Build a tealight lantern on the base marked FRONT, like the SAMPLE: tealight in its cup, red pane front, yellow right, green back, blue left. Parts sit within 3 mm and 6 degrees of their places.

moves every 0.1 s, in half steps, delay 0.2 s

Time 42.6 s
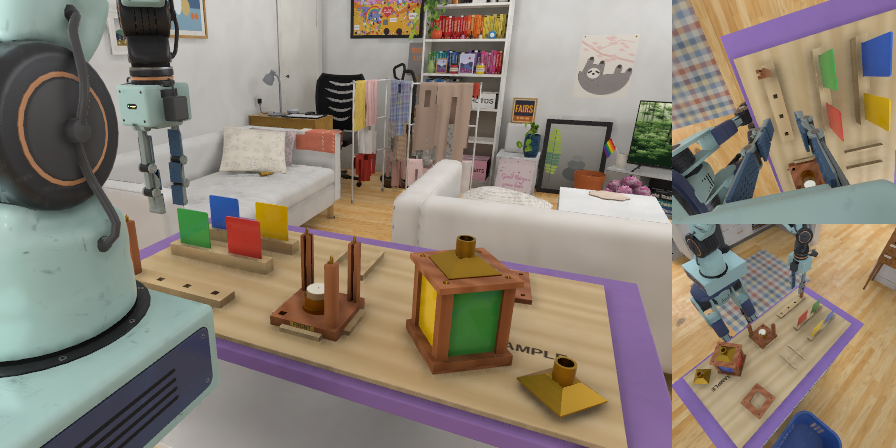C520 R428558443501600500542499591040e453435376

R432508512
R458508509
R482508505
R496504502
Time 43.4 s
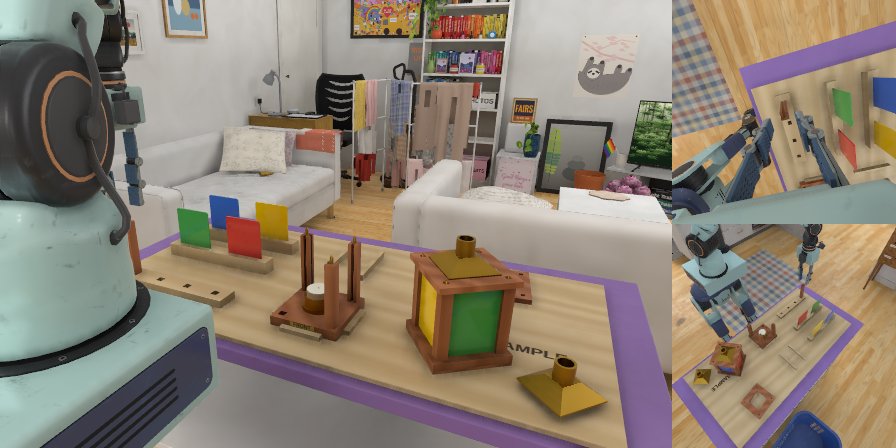C520 R410560447501600501542499591040e445440384

R500528500
R500552502
R500554502
R500544500
R500528500
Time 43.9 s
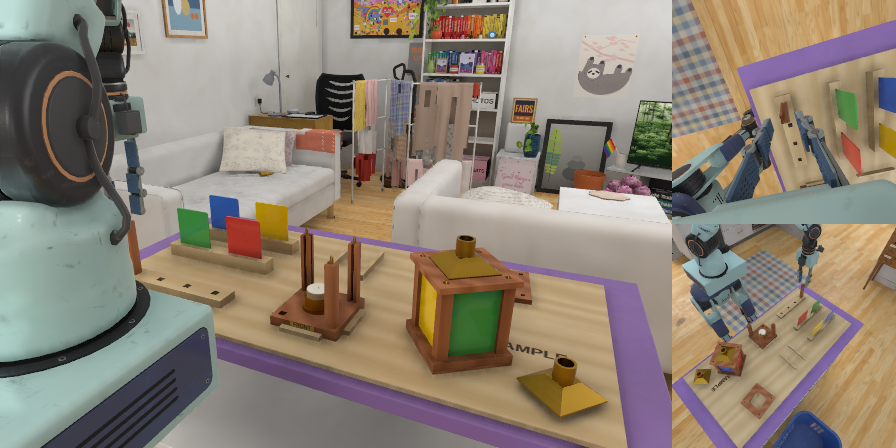C520 R410566447501600500542499591040e444442387

R500516500500500500460
hold
R500502500
hold
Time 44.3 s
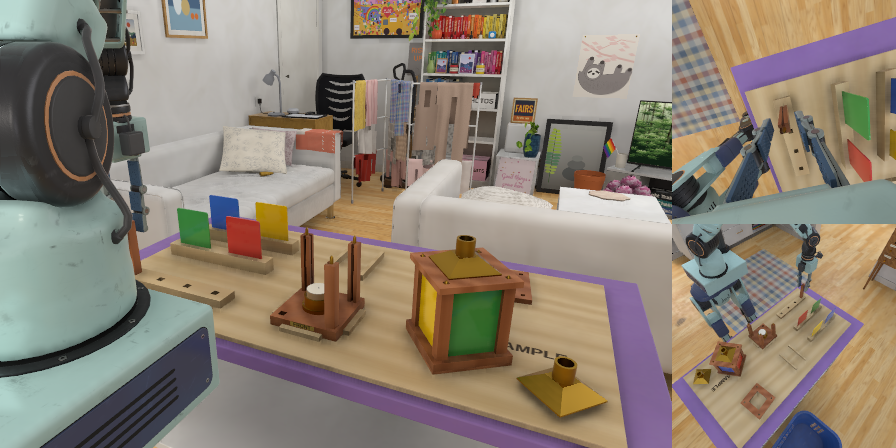C520 R410573447501600500542499591039e444445390

hold
hold
R500496500
R502472500500502500500
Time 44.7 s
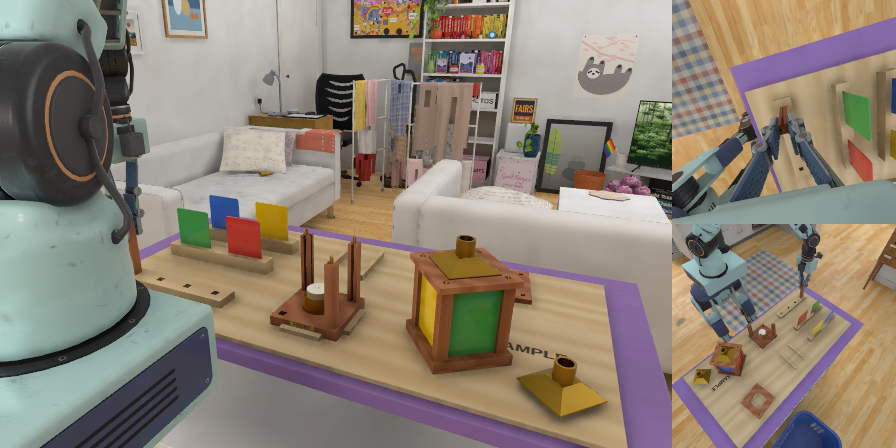C520 R410573447501600500542499591015e444445390

R504446498500506500500
R512440494500514500500
R520454489500526500500
R533474483500540500500
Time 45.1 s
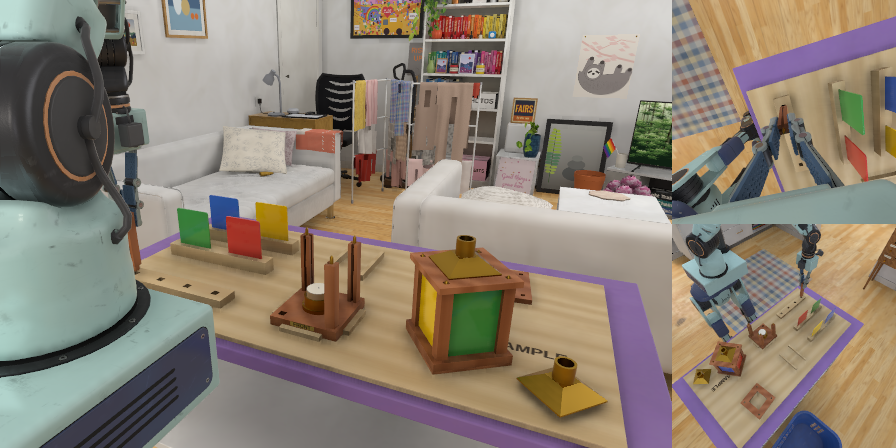C520 R411569447501600500543499590015e444442387

R541490479500552500500
R545500479500556500500
R545504479500556500500
R547504477498558500500
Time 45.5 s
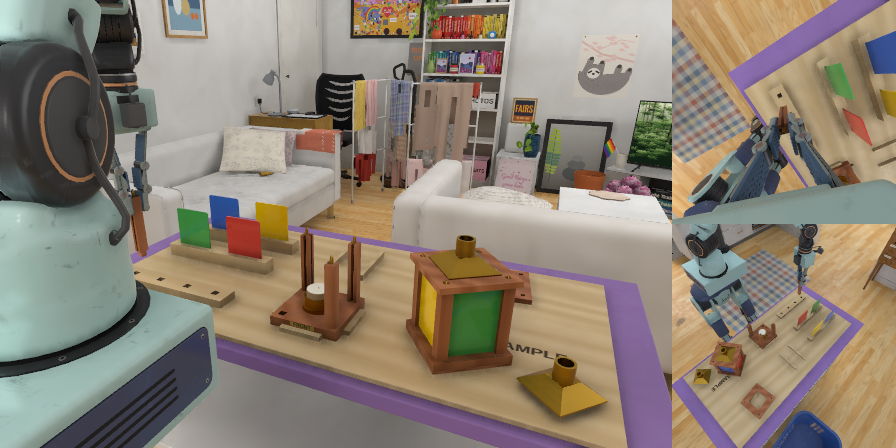C520 R417560443501600501568499574015e445437379

R547504477498558500500
R545504479500556498500
R545504477500556498500
R545502477500556500500
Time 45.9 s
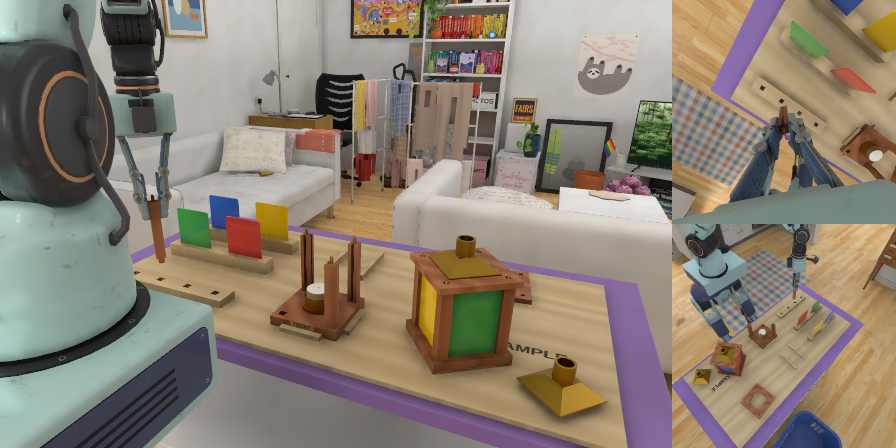C520 R427561438500600500593500538015e446434375

R545502477500556500500
R547504477500558500500
R545504477500556500500
R545504477500556500500
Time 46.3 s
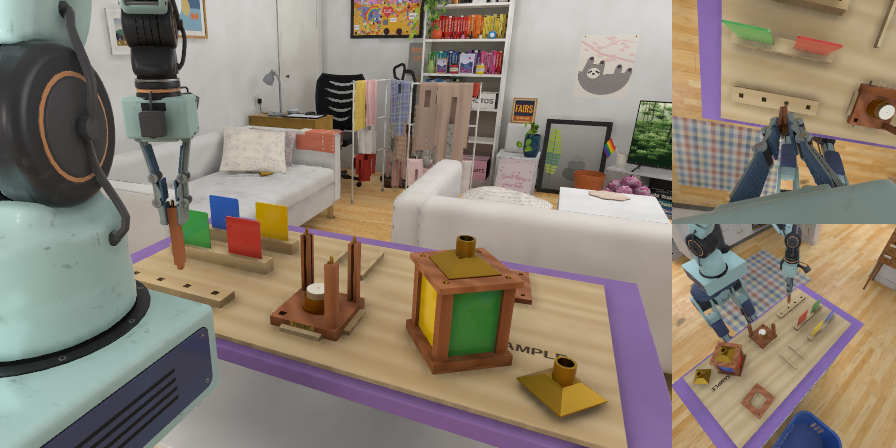C520 R437562433501600501600499496015e447432370

R545502477498558498500
R545502477498558498500
R545504477500556500500
R545504477502556500500
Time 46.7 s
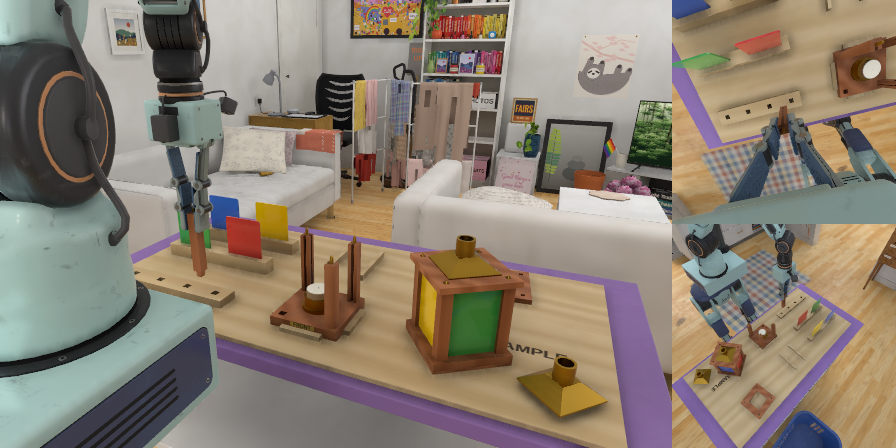C520 R447563428501600500589500453015e448430367

R545504477500556500500
R545504479500556500500
R547502479500556498500
R547502477500556498500
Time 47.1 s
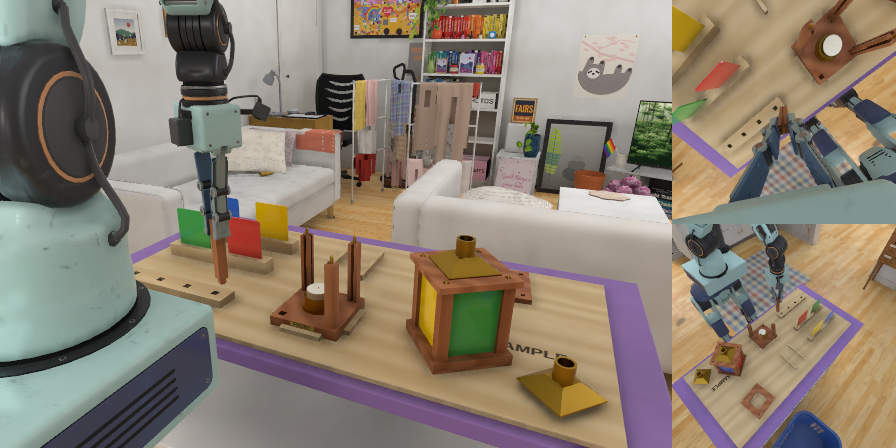C520 R457564423500600501561500420015e449429364

R545504475500556500500
R545504477500556500500
R545504477500556500500
R545504477498556500500
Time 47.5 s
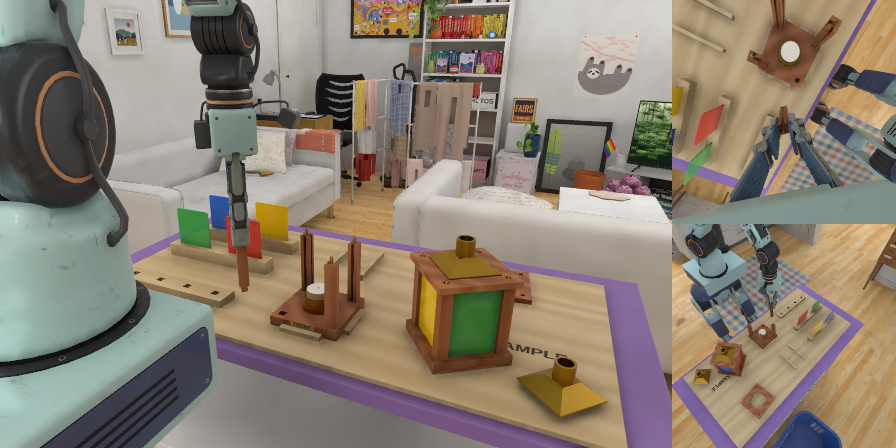C520 R465564418501600501527500404015e450428362

R545504479498556500500
R539506481500550498500
R530510485500538498500
R518510491500524498500
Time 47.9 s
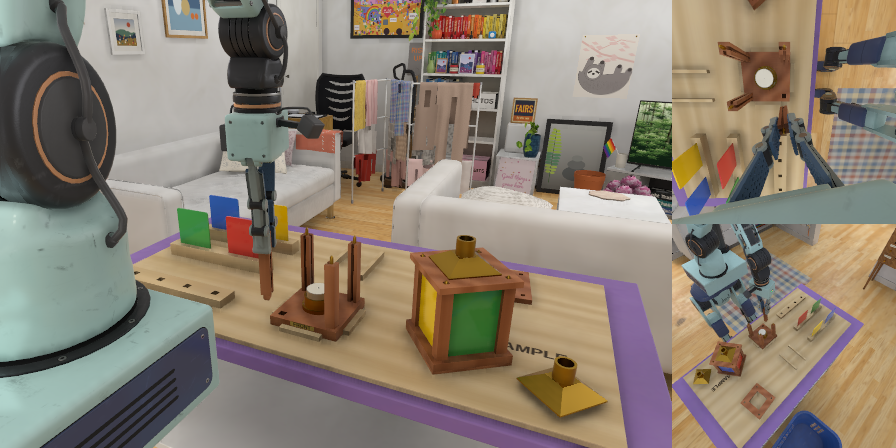C520 R476565413500600500478500402015e452428362

R510508496500512500500
R504504498
hold
hold
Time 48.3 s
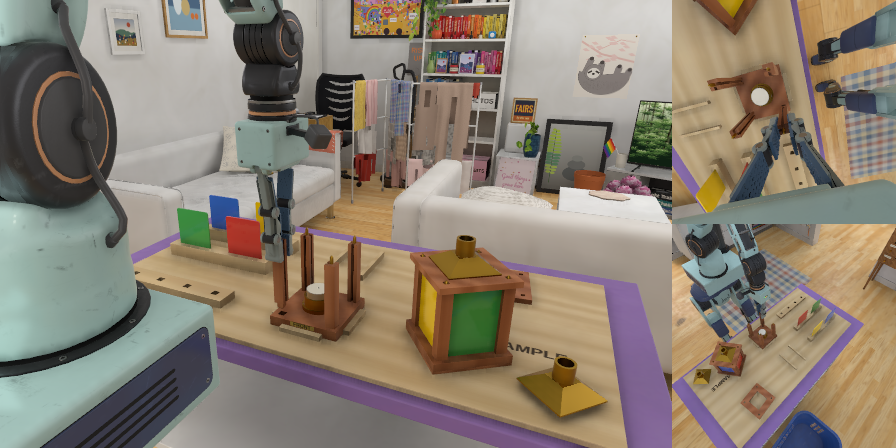C520 R481567410501600500459500409015e452429363

R498508502
R498518504
R500522502
R500518500
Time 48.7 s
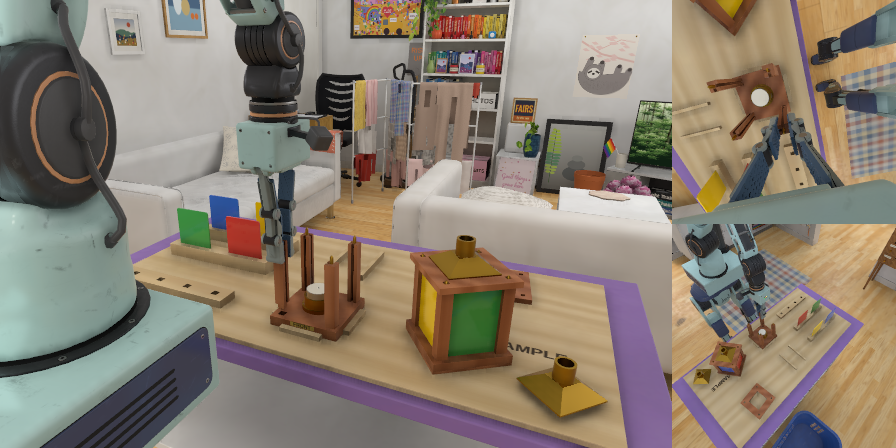C520 R481568410501600500459500409015e453429364

R500514500
R500510500
hold
R500502500
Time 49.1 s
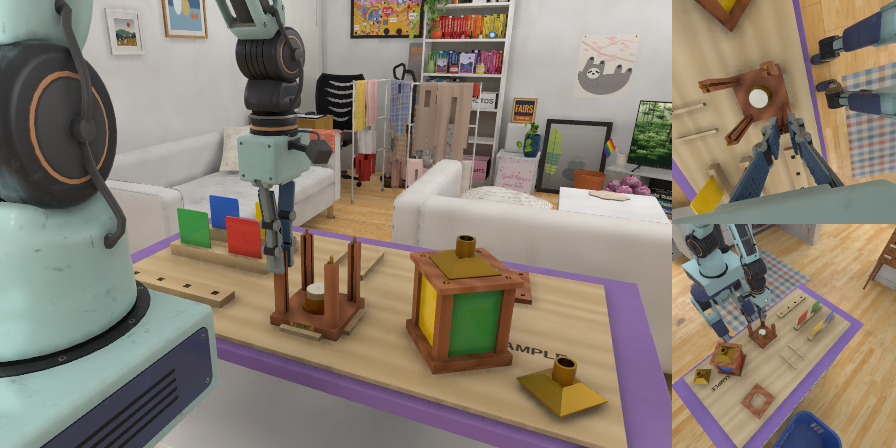C520 R481572411501600500459500409015e454431367

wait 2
R500502500500502500521
hold
R500502500500500500500
hold
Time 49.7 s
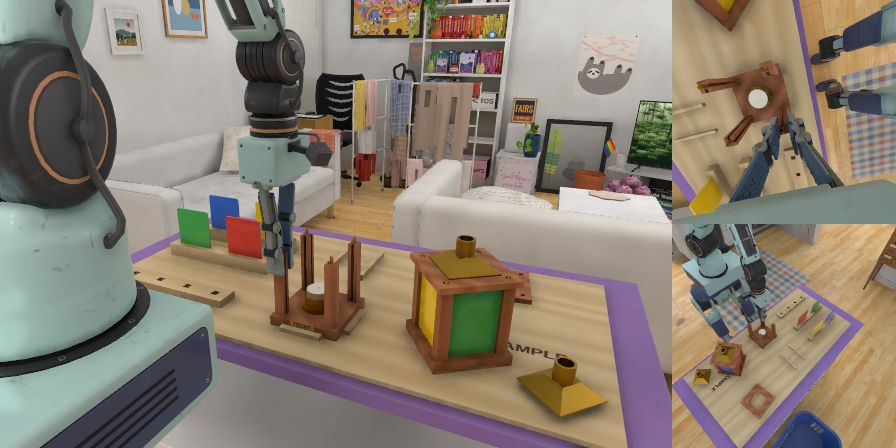C520 R481572411501600500459500409015e454431368

R500500500
hold
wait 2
R500464500
R500428502500500500492
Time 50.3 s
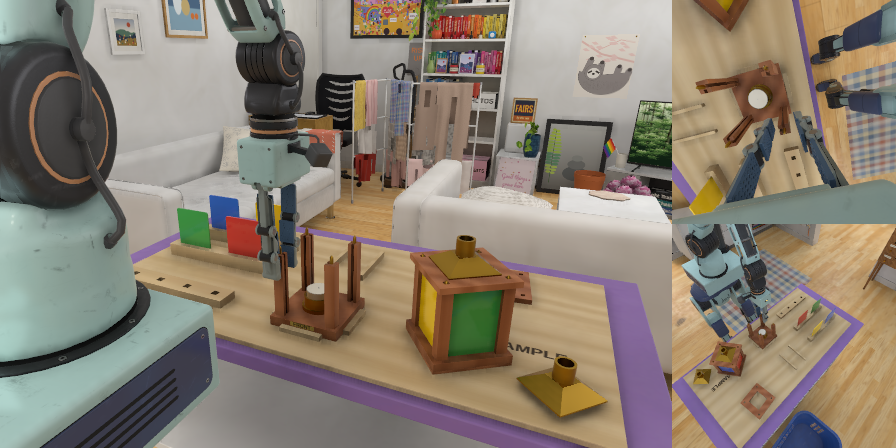C520 R481573411501600500458500409036e454431368

R496412506
R492418514
R481438537
R470466561
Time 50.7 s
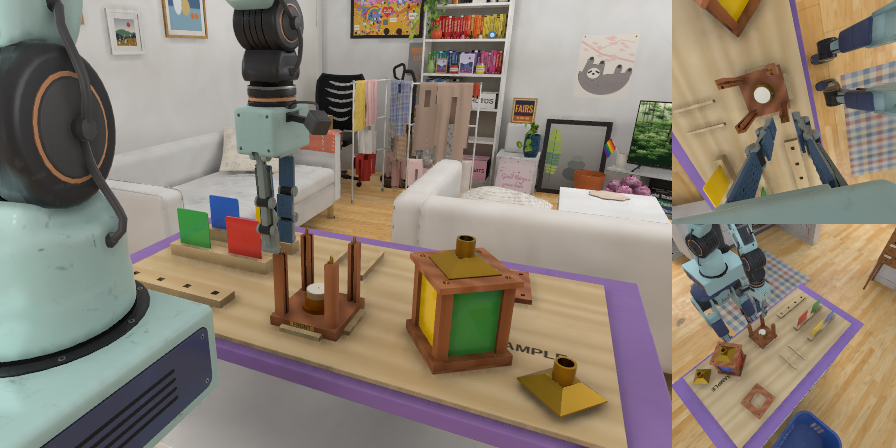C520 R481560411501600501458501409028e451427358

R462500581
R455522593
R453532595e498532578
R453532597e496536576
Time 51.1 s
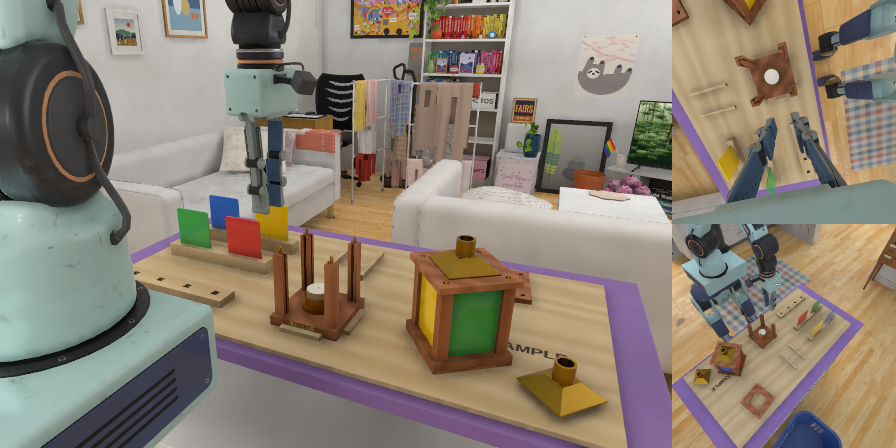C520 R475552423501600500458500409028e449427360

R455532597
R453532593
R457532583
R466530569
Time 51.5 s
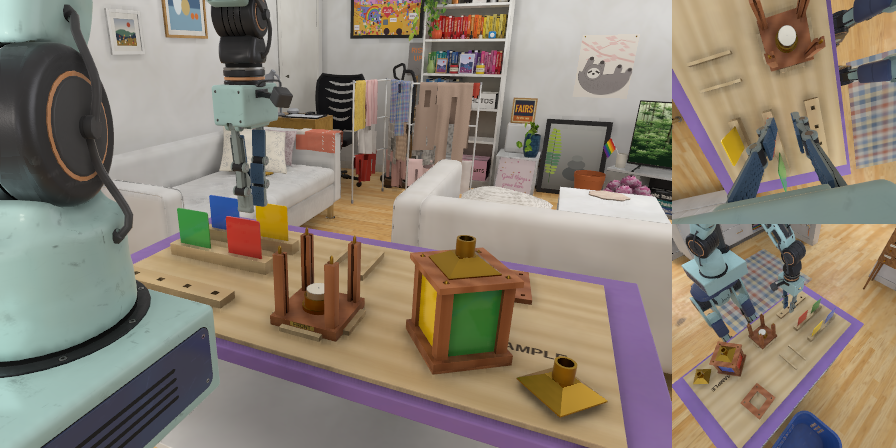C520 R466559444501600499458500409028e447436377

R481524545
R489516522
R496508508
R500502502
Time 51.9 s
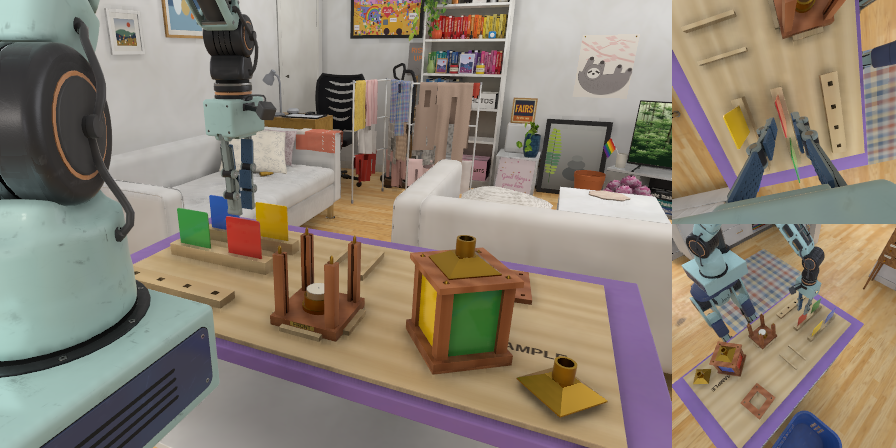C520 R458565459501600499458500409028e444444389

R502500500502498500500
hold
hold
R500520500
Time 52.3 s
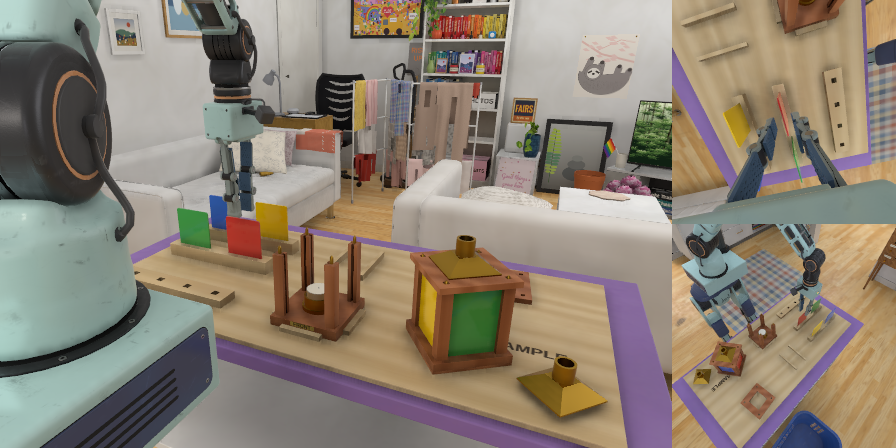C520 R458566460501600500458500409028e444445390

R500540502
R500542502
R500530502
R500520500
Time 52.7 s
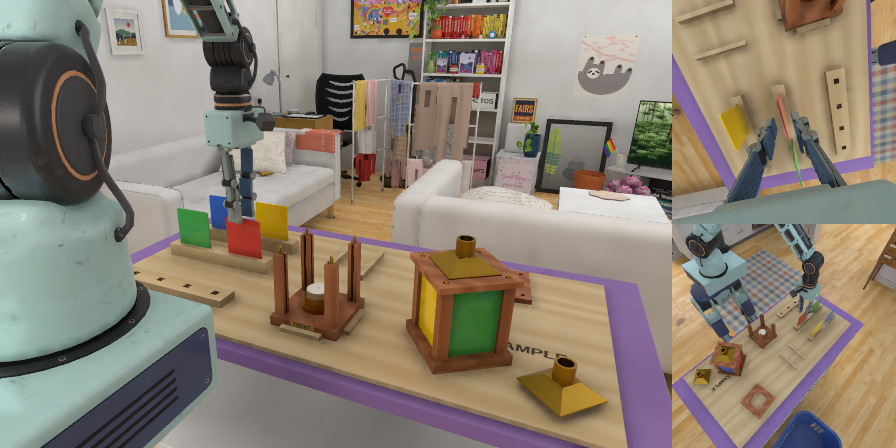C520 R458571460501600500459501409028e445447392

R500512500
hold
hold
R500500500500502500472
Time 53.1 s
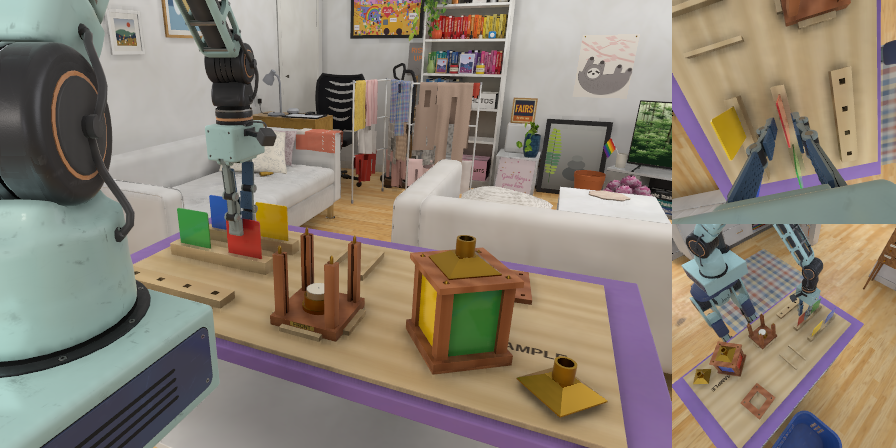C520 R458576461501600500459501409028e445449394

hold
R500500500500500500500
hold
hold
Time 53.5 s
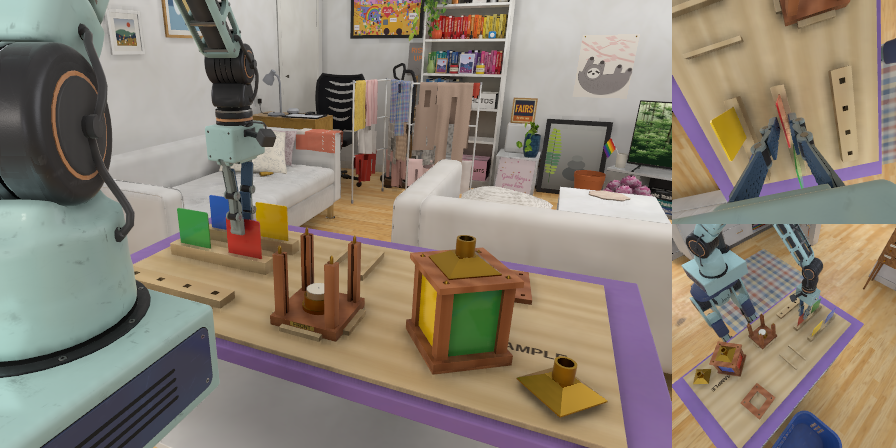C520 R458576460501600500458501409012e445449394

hold
R500496500
R500474500
R502448498
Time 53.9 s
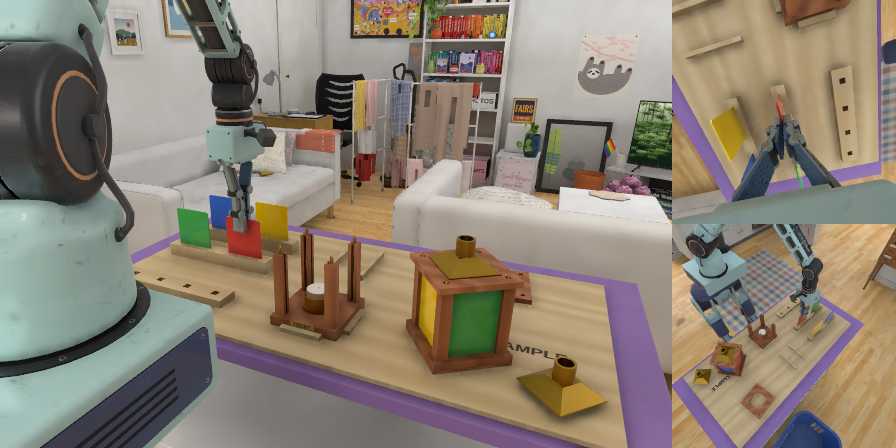C520 R458576460501600500458501409002e445449394

R504430494
R508426486
R519428469
R532432449
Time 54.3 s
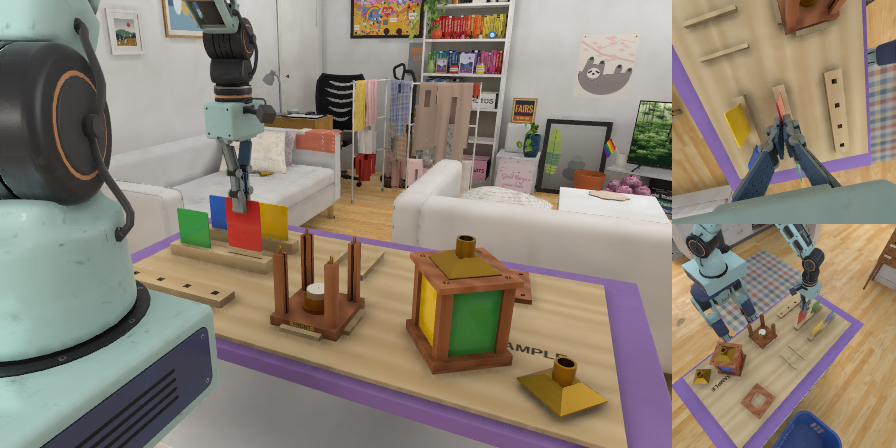C520 R459564460501600501458501409002e444444390

R542440431
R548448421
R550452420
R553454416
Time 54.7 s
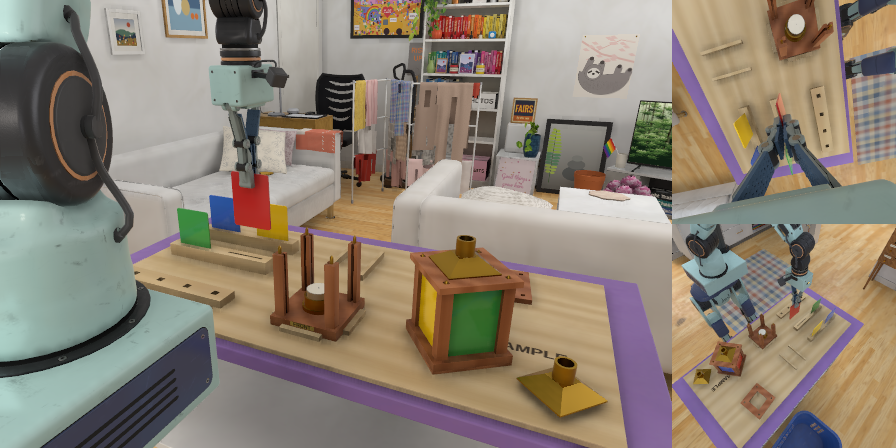C520 R466550447501600501458502409002e446435376

R553466416
R555478414
R557488412
R555498412
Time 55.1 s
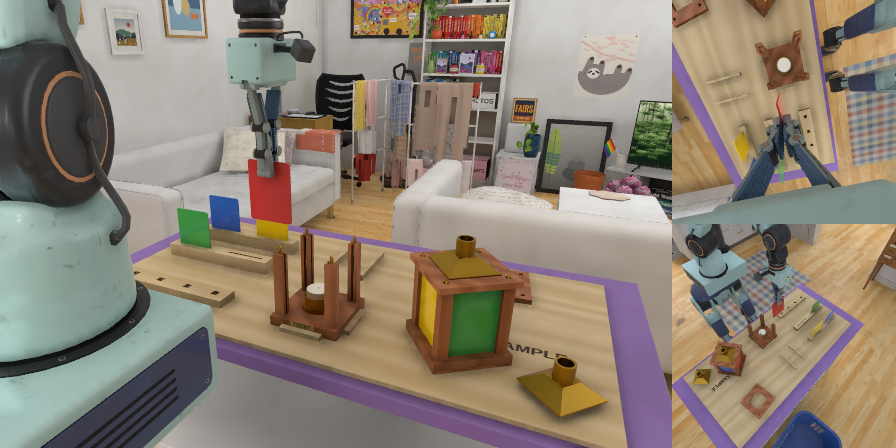C520 R475542431501600501458502409002e449427359

R548506419
R540510435
R525510461
R513510482
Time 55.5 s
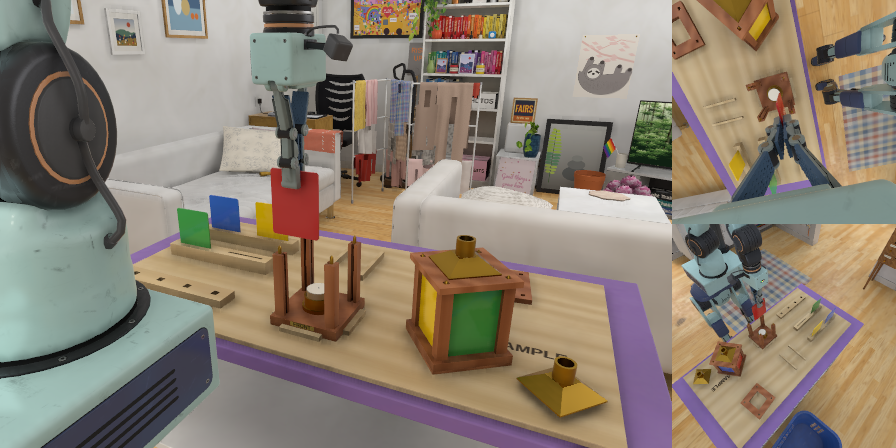C520 R488541410500600501458501409002e450424346

R504506494
hold
R500500500
hold
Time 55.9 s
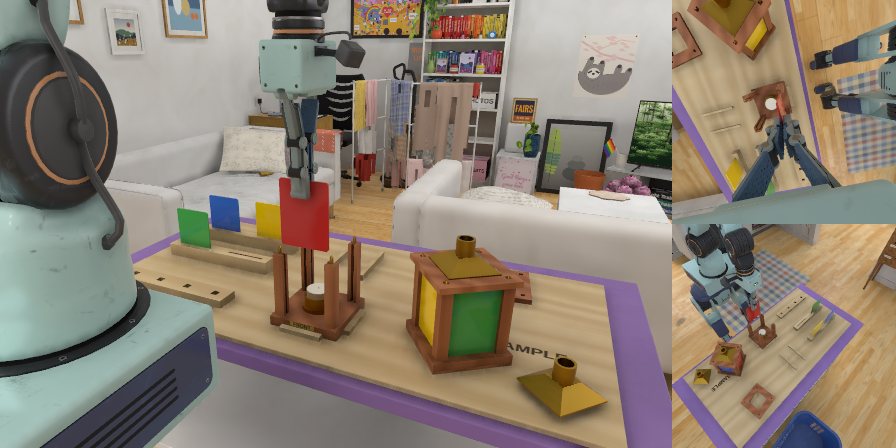C520 R490543406501600500458501409002e451424344

R500502500
R500510498
R498516498500502500500
R498516500
R498512500
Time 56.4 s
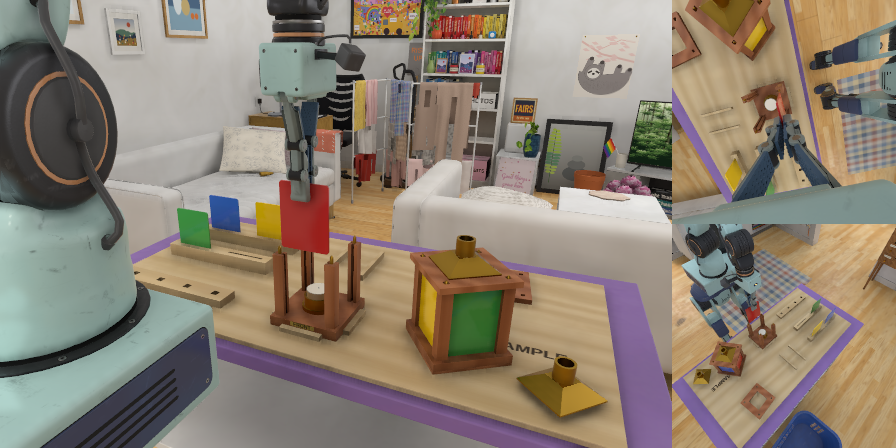C520 R490544406501600500458501409002e451424345

R500506500
hold
hold
hold
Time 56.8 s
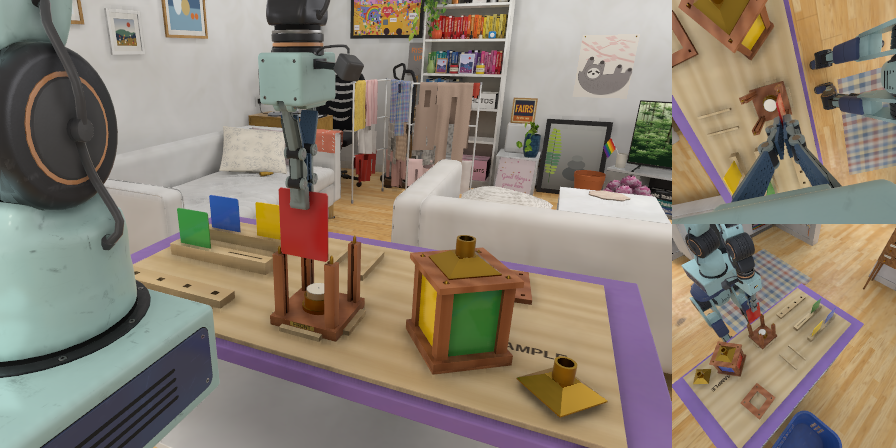C520 R490546406501600500458501409002e451424347

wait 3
R500502500
hold
R500502500
R500504500
hold
R500504500
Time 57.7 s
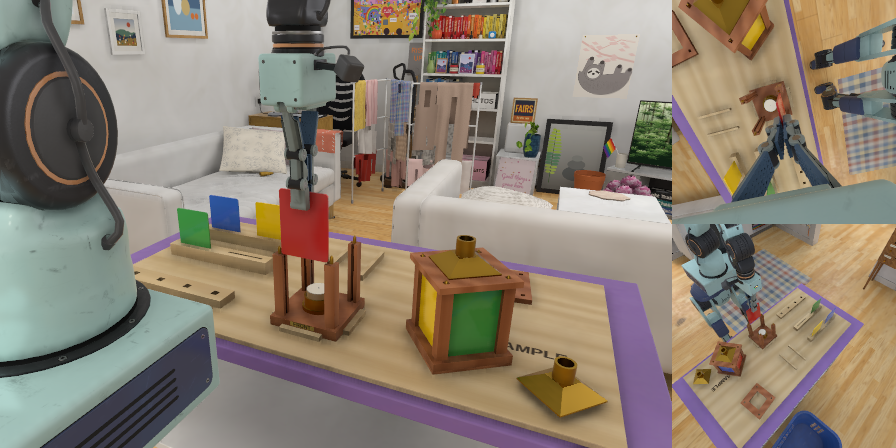C520 R490547406501600500458501409002e451424347

R498506500
hold
hold
hold
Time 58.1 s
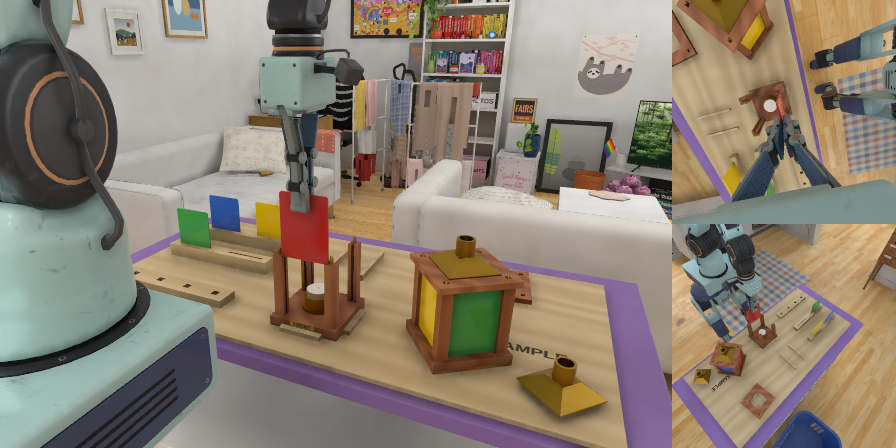C520 R490548406501600500458501409002e452424347

R502522498
R502548498
R500558500
R500556500
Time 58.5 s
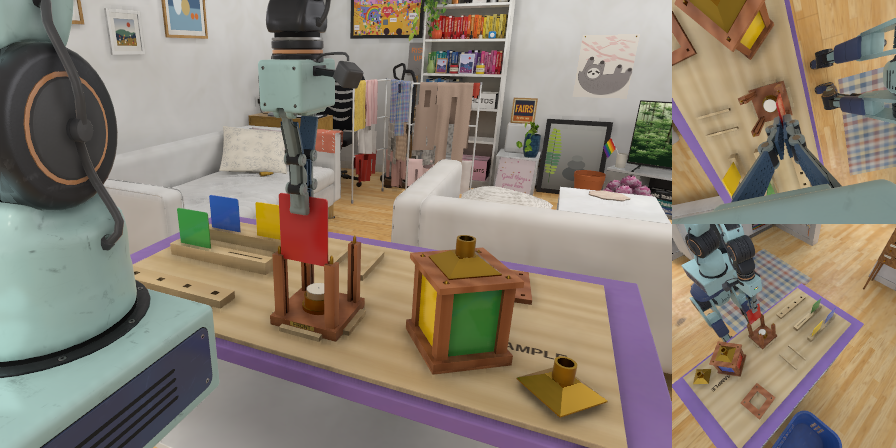C520 R490550406501600500458501409002e452425349

R500556500
R500556500
R500548500
R500540500
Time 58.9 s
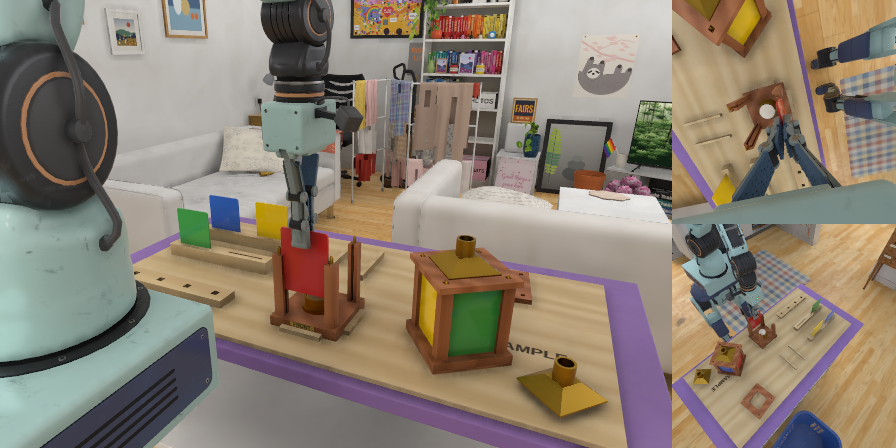C520 R490561406501600500458500409002e455427359

R500526500
R500516500500500500516
hold
hold
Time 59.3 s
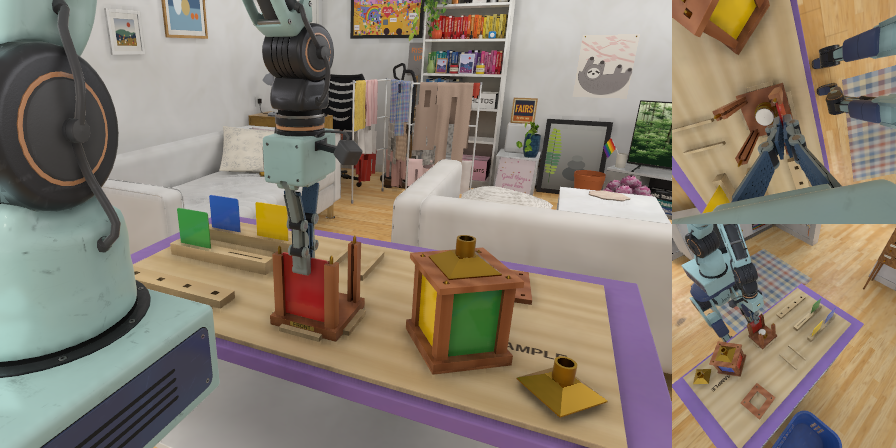C520 R490571406501600500458500409002e457430366

hold
hold
hold
R500468502
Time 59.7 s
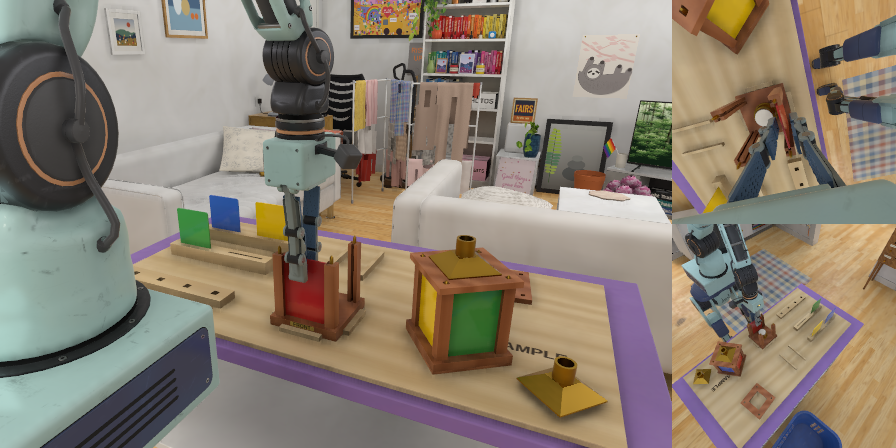C520 R490572406501600500458500409022e457431366

R498434508500500500506
R491426524
R487440544500500500500
R480464567
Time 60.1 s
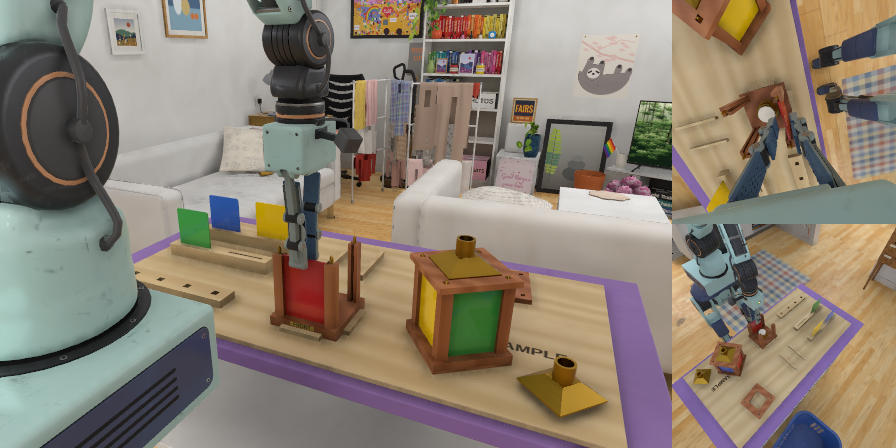C520 R490565407501600500458501409022e455428361

R473484583
R471502593
R471510595
R471514597
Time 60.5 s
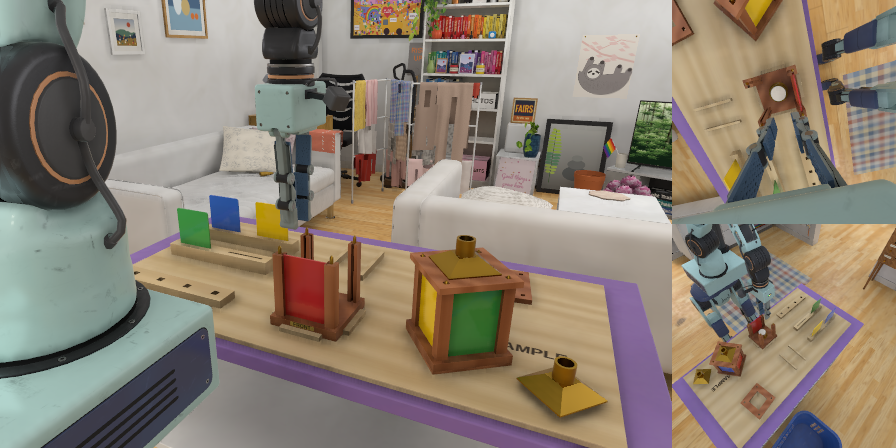C520 R486556420501600500457501410028e452429362

R471514597502498500500
R471514597
R471514597
R471514597
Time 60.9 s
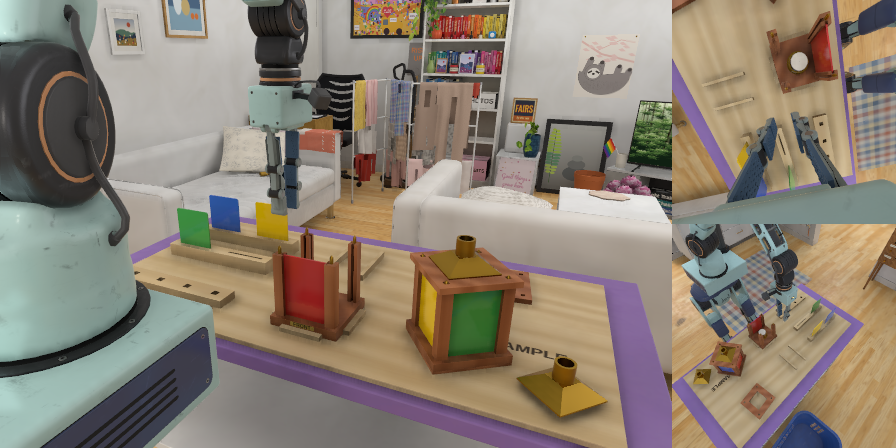C520 R480559441501600500458500409028e451436377

R471514597
R471514595
R473514593
R476516581502498500500
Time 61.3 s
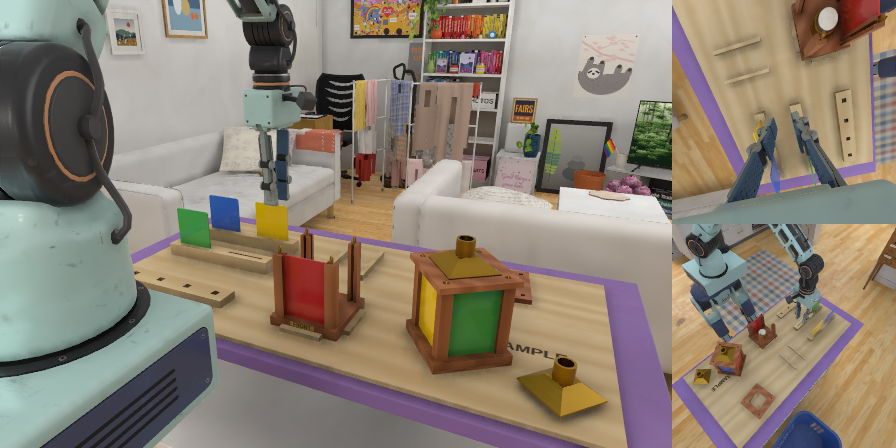C520 R474561463501600500458500409028e449446392

R482516565
R489514540
R495510518
R498504506
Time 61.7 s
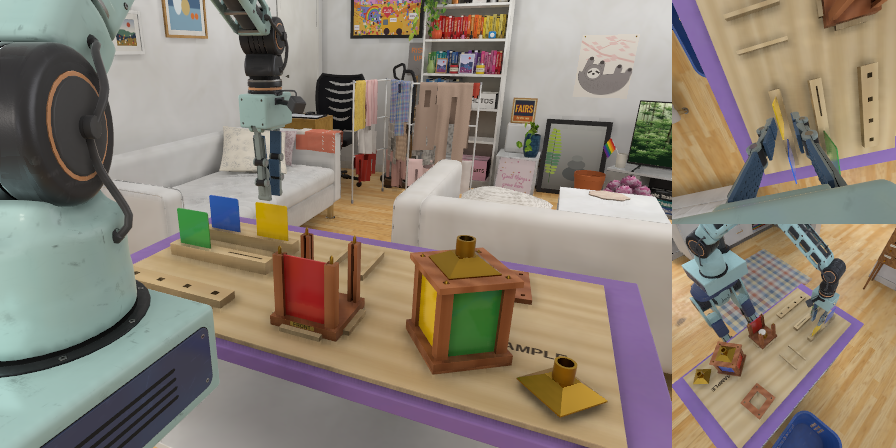C520 R469565481501600500459500409028e448459403

hold
hold
hold
R502522500
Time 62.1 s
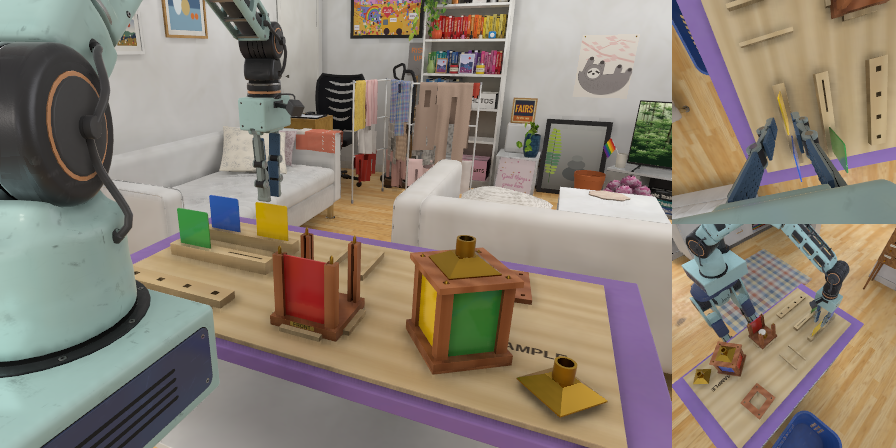C520 R468566483501600500459501409028e448461405

R502542500
R502544500500502500500
R500532500
R500518500500500500500
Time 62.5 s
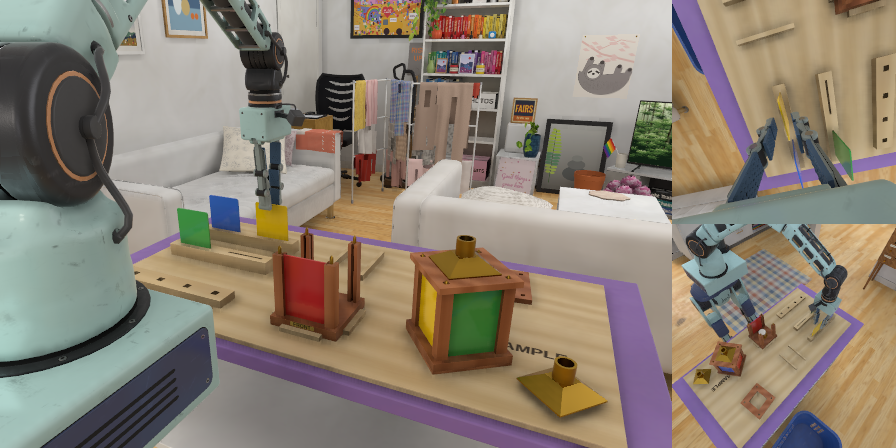C520 R469572483501600500459501409028e448463406

R500510500500500500472
R500504500500500500500
R500502500
hold
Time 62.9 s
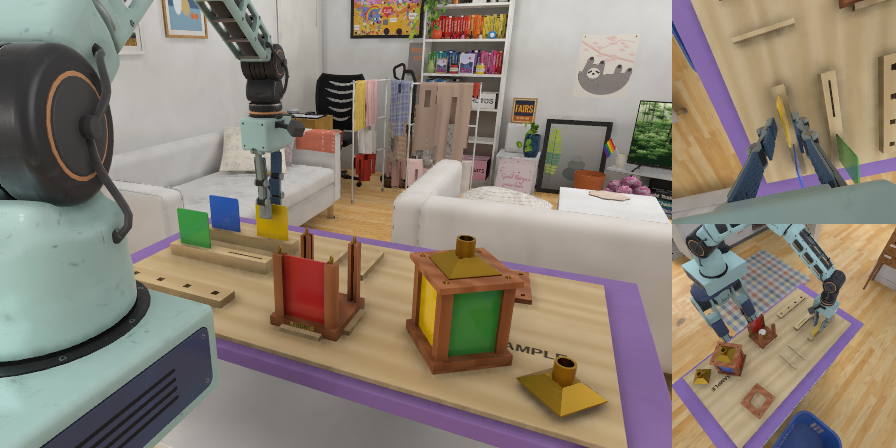C520 R469576483501600500458501409026e449465407

hold
hold
R500496500
R500474500
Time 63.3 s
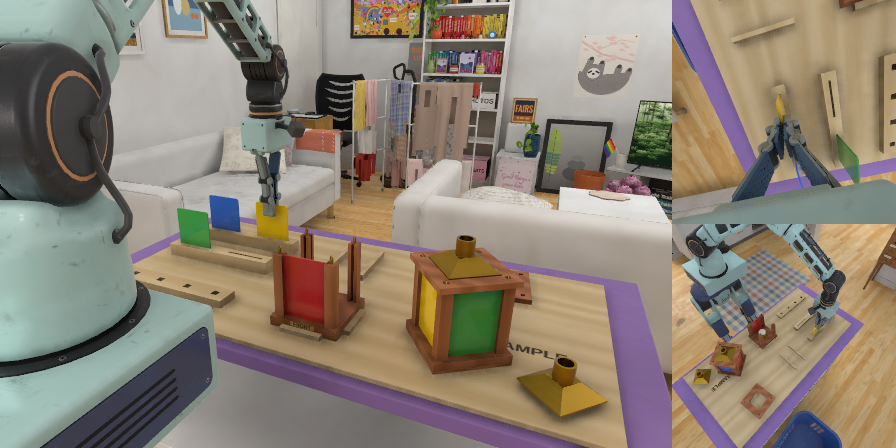C520 R469576483501600500458501409002e449466407

R500450500
R502434496500498500500
R504428490500494500500
R513432474500484500500
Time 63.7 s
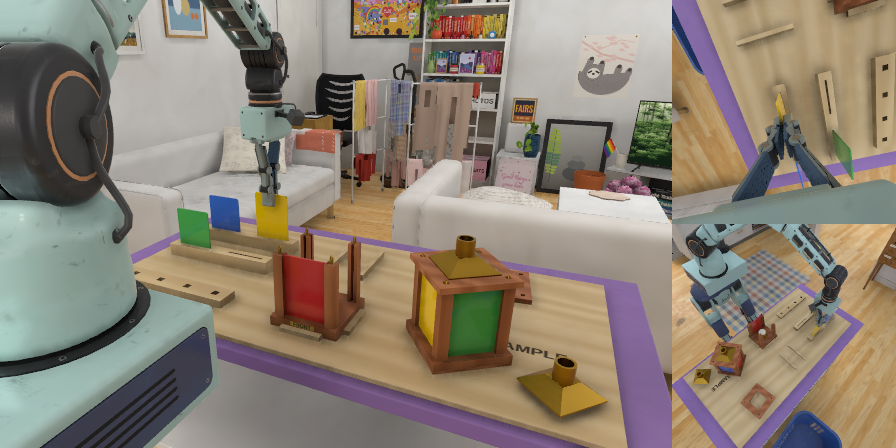C520 R469568483501600500459501409002e448463406

R523436455498472500500
R534450435498460500500
R540462421498450500500
R547468413498446500500
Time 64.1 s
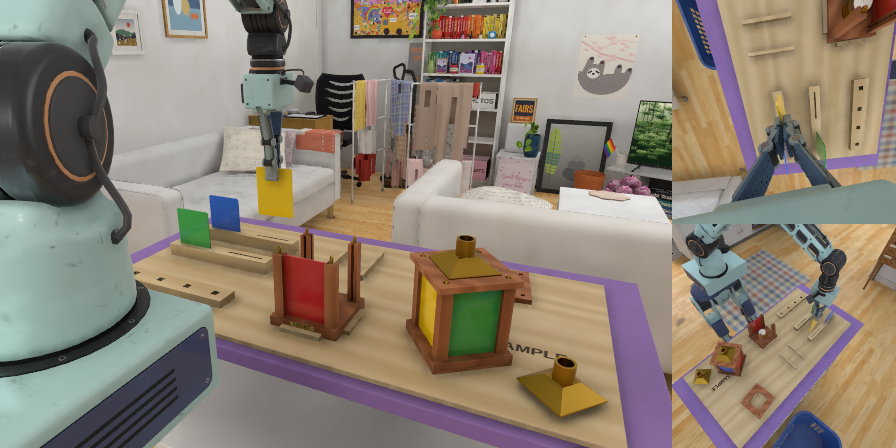C520 R472554476501600501473501404002e450453398

R547468411498444500500
R545468411498444500500
R545470413498446500500
R545472413498446500500
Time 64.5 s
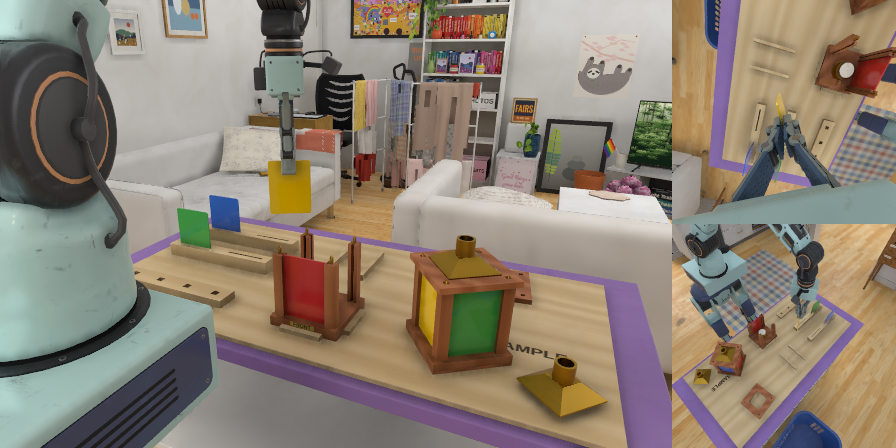C520 R482547457501600501515501401002e455440383

R545476413498444500500
R547482411498444500500
R545490413498444500500
R545496413498444500500
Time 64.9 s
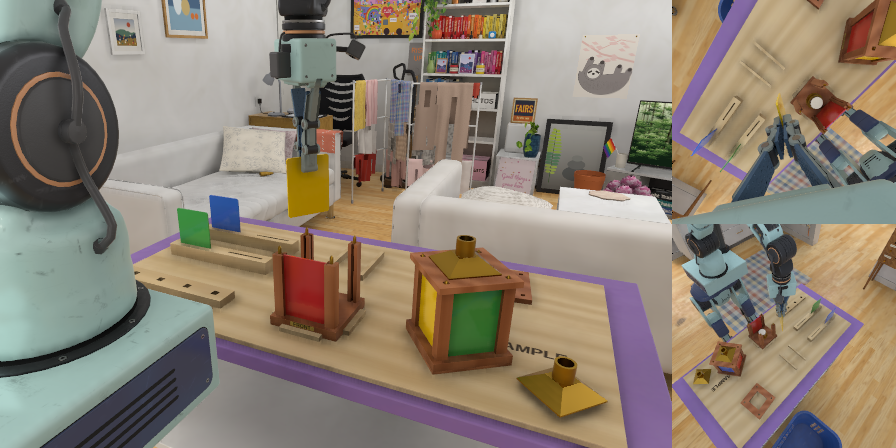C520 R491541437501600501554500416002e458431367

R545500415498446500500
R540504423498452500500
R530508441498462500500
R519512463498474500500
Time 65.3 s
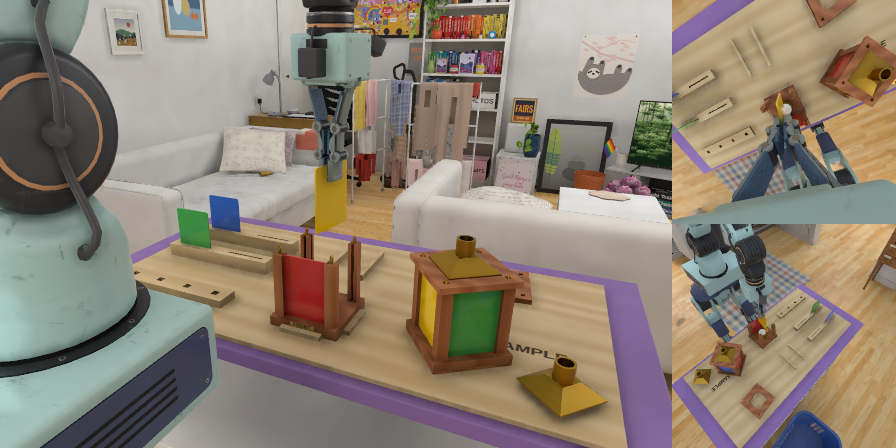C520 R501541418500600501583500444002e459427355

R511510482498488500500
R504506494
hold
hold
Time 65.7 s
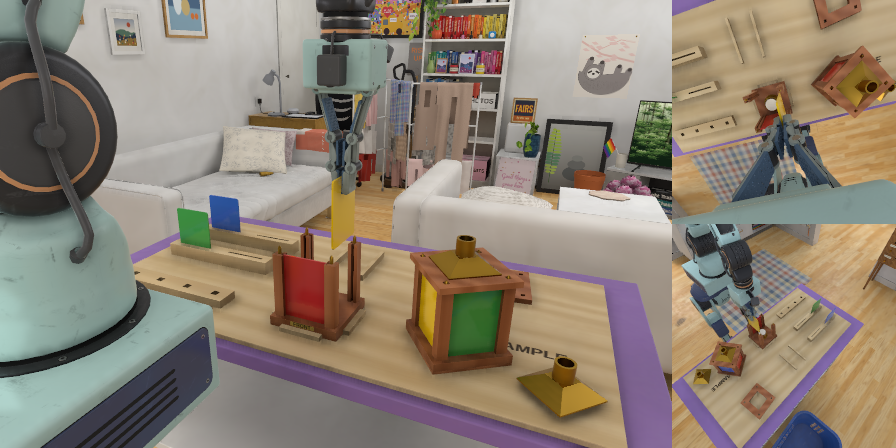C520 R504543411500600500591500458002e459426352

hold
R500508500
R500518498
R500520496
R500514498
